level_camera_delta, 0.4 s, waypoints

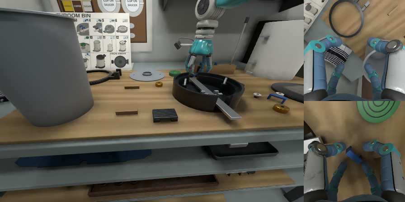R 183 140 448, -1 100 0, 79 1 61, 44, tips 0 -29 123, 28 0 123, 0 29 123, -29 0 123. L -238 -116 351, 0 98 21, 100 -2 9, 62, tips 0 38 123, 37 0 123, 0 -37 123, -37 0 123. Base. Head 0 32. Camera 168, 0 52 85, 100 0 0

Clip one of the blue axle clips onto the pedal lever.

R500500500500500500490t500506500i495500500m500495500r505500500 L500500500500500500501t500500500i500500500m500500500r500500500
